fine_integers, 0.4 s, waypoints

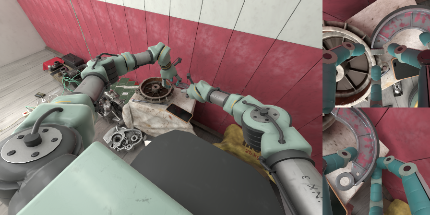R 683 217 494, 64 37 -68, 52 -86 2, 19, tips 0 -40 146, 5 3 146, -5 3 146. L 660 344 509, 33 -13 -94, 17 -97 20, 40, tips 0 28 146, 24 -14 146, -24 -14 146. Camera 90 45 1049, 53 36 -77, 56 -83 0
68282,21678,49405,-26083,-7385,-11509,1898,0,-4041,14607,546,328,14572,-478,308,14550,66002,34372,50937,29194,2986,4754,3982,0,2832,14617,2409,-1444,14629,-2363,-1372,14629

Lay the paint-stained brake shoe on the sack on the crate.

68280,21693,49451,-26063,-7369,-11515,2673,0,-1679,13871,-2117,-1182,12381,1998,-1116,12424,62913,41059,54786,29195,2973,4743,3973,0,2906,14625,2371,-1435,14618,-2310,-1330,14619
